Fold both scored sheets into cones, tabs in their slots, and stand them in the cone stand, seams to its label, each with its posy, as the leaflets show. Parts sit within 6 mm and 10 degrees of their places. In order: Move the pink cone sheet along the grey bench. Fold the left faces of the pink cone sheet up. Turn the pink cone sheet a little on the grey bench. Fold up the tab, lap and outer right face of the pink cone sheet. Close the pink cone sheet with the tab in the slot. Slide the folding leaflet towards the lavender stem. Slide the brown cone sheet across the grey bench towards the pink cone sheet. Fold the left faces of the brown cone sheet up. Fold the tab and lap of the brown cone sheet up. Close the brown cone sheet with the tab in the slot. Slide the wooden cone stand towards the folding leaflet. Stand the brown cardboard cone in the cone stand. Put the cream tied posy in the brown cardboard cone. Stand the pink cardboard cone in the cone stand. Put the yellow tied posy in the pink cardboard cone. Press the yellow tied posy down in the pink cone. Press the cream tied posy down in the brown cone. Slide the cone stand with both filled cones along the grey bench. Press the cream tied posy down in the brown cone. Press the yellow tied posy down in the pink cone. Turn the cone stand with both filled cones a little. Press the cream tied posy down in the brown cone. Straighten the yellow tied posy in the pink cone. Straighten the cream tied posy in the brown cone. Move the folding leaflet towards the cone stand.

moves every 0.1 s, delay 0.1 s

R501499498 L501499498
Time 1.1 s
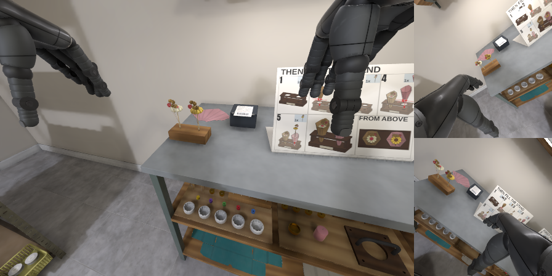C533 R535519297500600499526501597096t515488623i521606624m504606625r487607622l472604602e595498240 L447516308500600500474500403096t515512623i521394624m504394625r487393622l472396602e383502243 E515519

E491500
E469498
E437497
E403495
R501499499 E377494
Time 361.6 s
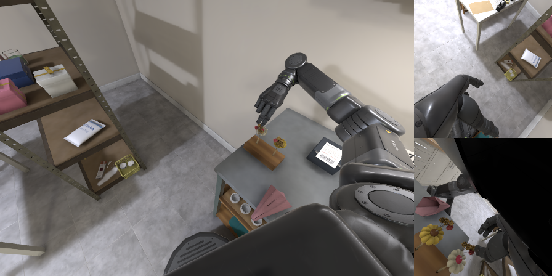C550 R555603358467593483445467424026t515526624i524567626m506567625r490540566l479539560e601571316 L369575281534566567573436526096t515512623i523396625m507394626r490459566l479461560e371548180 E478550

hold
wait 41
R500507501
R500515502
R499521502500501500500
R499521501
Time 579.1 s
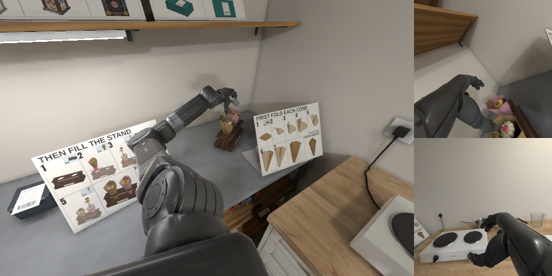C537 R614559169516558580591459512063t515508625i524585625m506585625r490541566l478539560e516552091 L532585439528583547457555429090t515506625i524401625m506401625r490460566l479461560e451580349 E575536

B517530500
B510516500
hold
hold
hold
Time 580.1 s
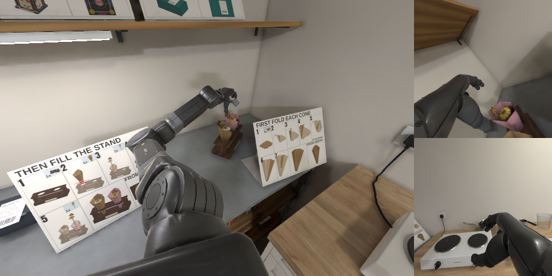C536 R614559169516558580590459512063t515508625i524585625m506585625r490541566l478539560e517552092 L532585440528583548457556429090t515506625i524401625m506401625r490460566l479461560e451580350 E575536

hold
hold
hold
L502505500
L502510500
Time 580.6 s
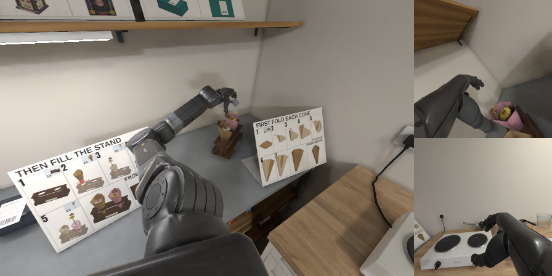C536 R614559169516558580590459512063t515508625i524585625m506585625r490541566l478539560e517552093 L532585440528583548457556429090t515506625i524401625m506401625r490460566l479461560e451581350 E575536

L502513500
L502513499
L502511499
L502511499
L502517500
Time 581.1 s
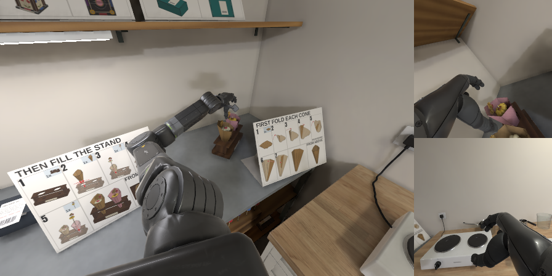C536 R614559169516558580590459512063t515508625i524585625m506585625r490541566l478539560e517552093 L532591439529583548457556429090t515506625i524401625m506401625r490460566l479461560e451583349 E575536

L501525500
L501525500
L501520500
L501515500e499505497
L501511499e499503498
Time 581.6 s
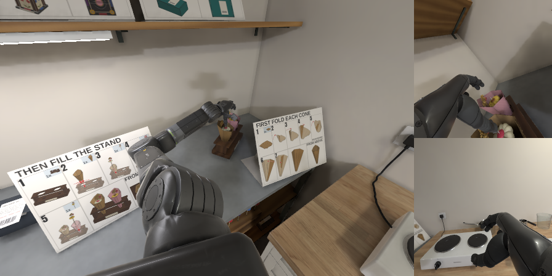C536 R614559169516558580590459512063t515508625i524585625m506585625r490541566l478539560e517552093 L532603440528583548457556429090t515506624i524401625m506401625r490460566l479461560e451587347 E575536

L501506498e498502498
L500503497e498502497
L499502498e497502497
L499502498t500503499e498503497
L499502498e497503497
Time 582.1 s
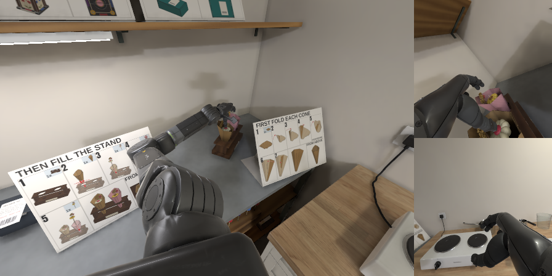C536 R614559169516558580590459511063t515508625i524585625m506585625r490541566l478539560e517552093 L532604439529583548457556429087t515503625i524401625m506401625r490460566l479461560e450588347 E575536

L499502497t500505499e497503496
L499502497e497503496
L499502497t500506499e497503496
Le497502497
Lt501505499
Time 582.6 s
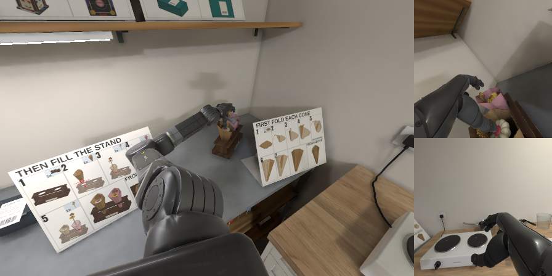C536 R614559169516557580590459511063t515508625i524585625m506585625r490541566l478539560e517552093 L531603437529583548457556429089t514505625i524401625m506401625r490460566l479461560e449588346 E575536

L500501501t501505499
L500497501
L501490501t501504499
L501481500t501501499
L501471499t500498500
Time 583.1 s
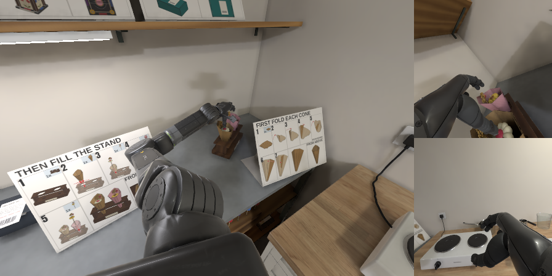C536 R614559169516558580590459512063t515508625i524585625m506585625r490541566l478539560e517552093 L531600437528583548457555429093t515509624i524401625m506401625r490460566l479461560e449587346 E575536

L501464499t500497501
L502463499
L502467500e501487506
L502480500
hold
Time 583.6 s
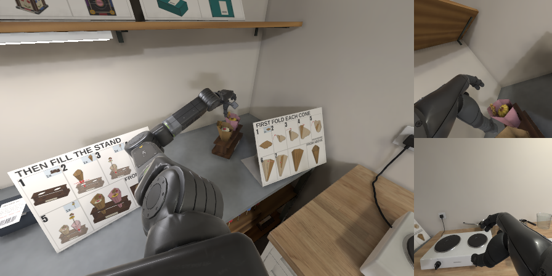C536 R614559169516558580590459511063t515508625i524585625m506585625r490541566l478539560e517552093 L531585437528583548457556429090t515506625i524401625m506401625r490460566l479461560e449581349 E575536

L501499500
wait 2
L501504499500498500500
L500510499501497500500
L500514500501496500500
L500514500500496500500
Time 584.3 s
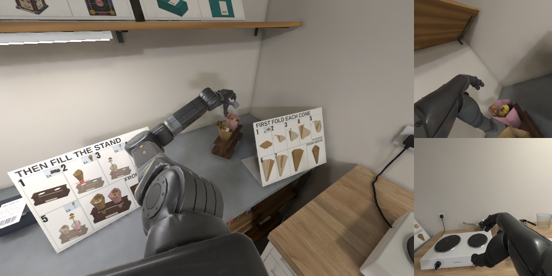C536 R614559169516558580590459512063t515508625i524585625m506585625r490541566l478539560e517552093 L530587437527583549459556428090t515506625i524401625m506401625r490460566l479461560e449583348 E575536

L500511500500496500500
L500511500500496500500
L500517500
L501525499e498507495
L501525500
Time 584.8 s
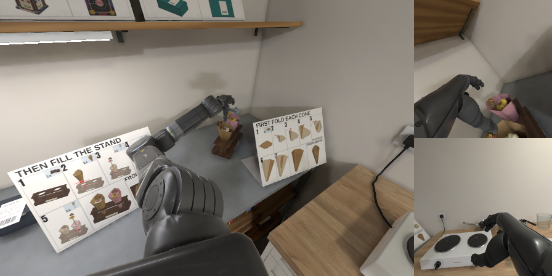C536 R614559169516558580590459512063t515508625i524585625m506585625r490541566l478539560e517552093 L530595438525583551464556426090t515506625i524401625m506401625r490460566l479461560e450587346 E575536

L501521500
L501515500
L502512499
L502507499500503500500
L502504499499506501500
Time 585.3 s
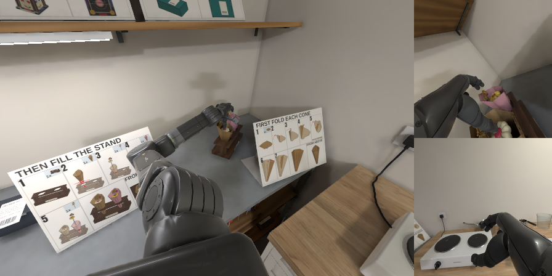C536 R614560169516558580590459511063t515508625i524585625m506585625r490541566l478539560e517552093 L530603437525582551464557426088t515504625i524401625m506401625r490460566l479461560e450590345 E575536

L502503500500508501500
L503503501500508500500t500504499
L503503501500508500500
L503503500500508500500t501505498
L502502500e497496500
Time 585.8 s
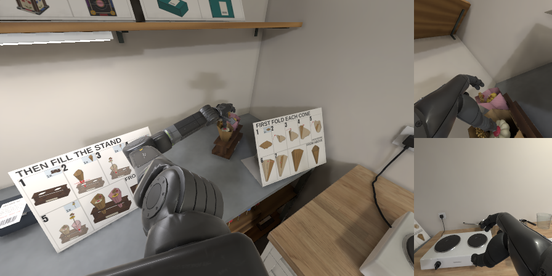C536 R614560169516557580590459511063t515508625i524585625m506585625r490541566l478539560e517552093 L531604437531583546454556431087t514503625i524401625m506401625r490460566l479461560e447583347 E575536

Lt501506498
L501500501t501506499
L500496501e500504498
L501490500
L501481500t501501500
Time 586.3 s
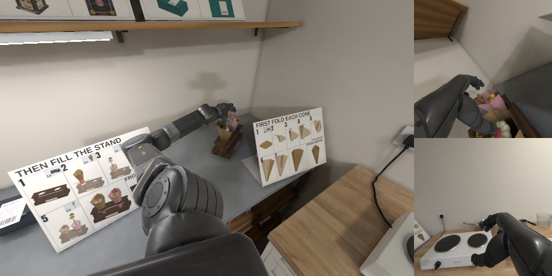C536 R614559169516558580590459512063t515508625i524585625m506585625r490541566l478539560e517552093 L531603437532583545452556432093t515509624i524401625m506401625r490460566l479461560e447584346 E575536

L502470499t500498501e502499502
L502463499t500497501e504499503
L502463499
L501467500
L501481500
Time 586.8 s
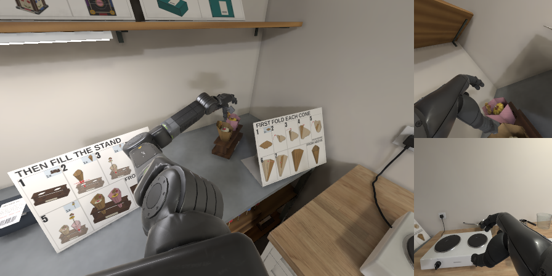C536 R614559169516558580590459512063t515508625i524585625m506585625r490541566l478539560e517552093 L532588437533583546452556433091t515507624i524401625m506401625r490460566l479461560e449582348 E575536

hold
hold
hold
L505498509
L510496519500499500500
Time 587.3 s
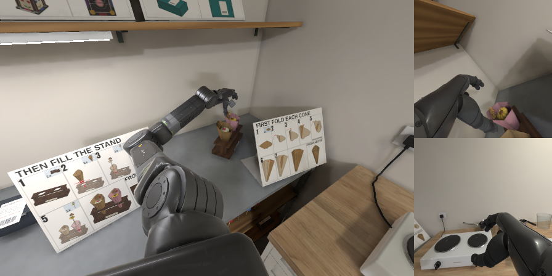C536 R614559169516558580590459512063t515508625i524585625m506585625r490541566l478539560e517552093 L532584437532583545452556433090t515506624i524401625m506401625r490460566l479461560e450580349 E575536

L516495529500498500500
L518496534500498500500
L518496536501498500500
L516499531501498500500
L511506521500498500500
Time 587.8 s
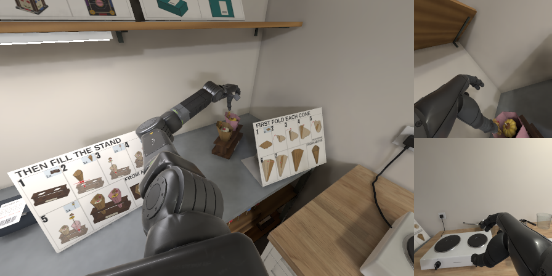C536 R614559169516558580590459512063t515508625i524585625m506585625r490541566l478539560e517552093 L539583453531583546453556431090t515506624i524401625m506401625r490460566l479461560e462569358 E575536

L505513510500498500500
L502516503
L502515502
L507511510500499500500
L511508519500498500500
